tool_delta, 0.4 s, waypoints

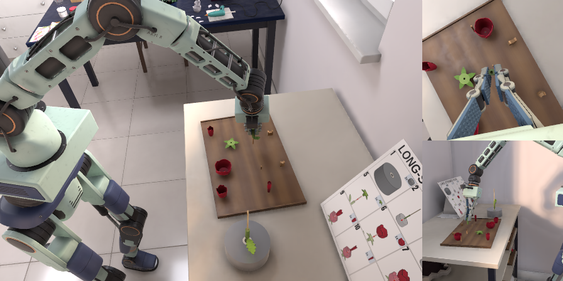R 84 728 723, 7 92 38, 99 -4 -11, 10. Base. Camera 1629, -6 73 68, 100 8 0

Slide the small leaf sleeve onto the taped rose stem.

R465501455513491451498 B500500500
